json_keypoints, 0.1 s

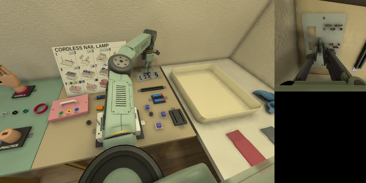R 847 -309 44, 0 0 -100, -100 3 0, 16. Base. Camera 230 -25 546, 63 -21 -75, -31 -95 0
{"arm": {"points": [847.5, -308.2, 163.6, 865.0, -309.2, 43.5, 829.0, -308.0, 43.6]}, "base": [0.0, 0.0, 0.000]}

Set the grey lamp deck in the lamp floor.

{"arm": {"points": [847.8, -307.2, 152.6, 865.3, -308.3, 32.5, 829.4, -307.1, 32.7]}, "base": [0.1, 0.0, 0.000]}
